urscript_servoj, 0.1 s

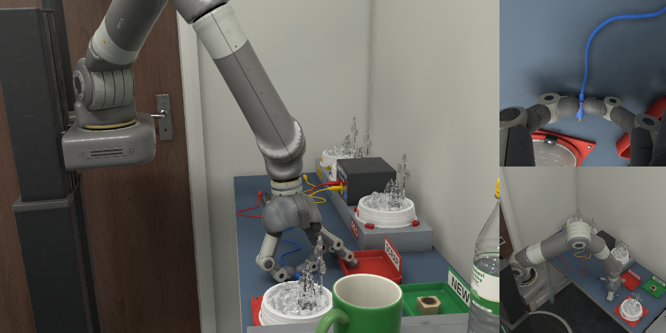R joints 62 46 20 112 -45 26 -34, 427 -371 802, 7 -7 -99, 97 25 5, 3, tips 0 -16 156, 30 117 163, 0 10 158, -30 116 164. Torso joints 784. Camera 190 -1255 1303, 16 95 -28, 98 -18 -4
servoj([1.0870, 0.8067, 0.3491, 1.9523, -0.7926, 0.4512, -0.5872])
rq_move(250)
set_thumb([0.000, -0.016, 0.156])
set_index([0.030, 0.117, 0.163])
set_middle([0.000, 0.010, 0.158])
set_ring([-0.030, 0.116, 0.164])
set_torso([0.784])

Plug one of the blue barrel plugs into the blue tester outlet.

servoj([1.1334, 0.7707, 0.3862, 1.9801, -0.7719, 0.4396, -0.6126])
rq_move(255)
set_thumb([0.000, 0.004, 0.144])
set_index([0.030, 0.109, 0.169])
set_middle([0.000, -0.021, 0.135])
set_ring([-0.030, 0.108, 0.169])
